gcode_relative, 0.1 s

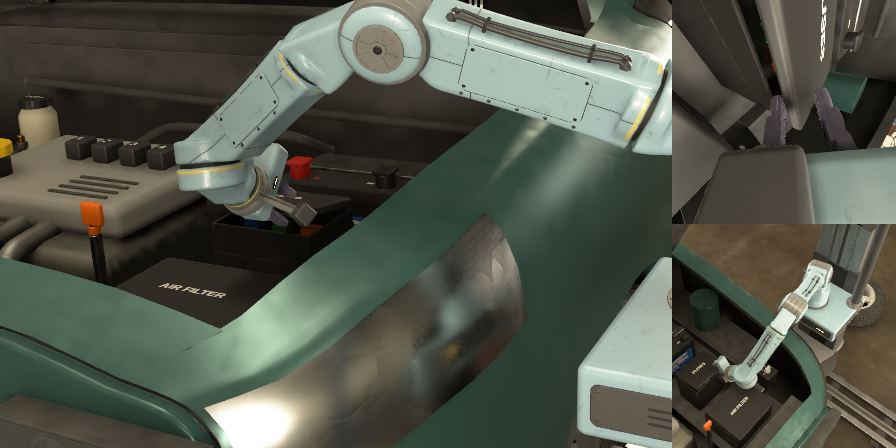R 703 -59 204, -1 -77 -63, 1 -63 77, 31. Base. Camera -132 1188 724, 48 -81 -34, -87 -49 -6

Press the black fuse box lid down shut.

G91 G1 X-0.1 Y1.3 Z-6.0 A-0.4 B0.1 C0.0 S31.0
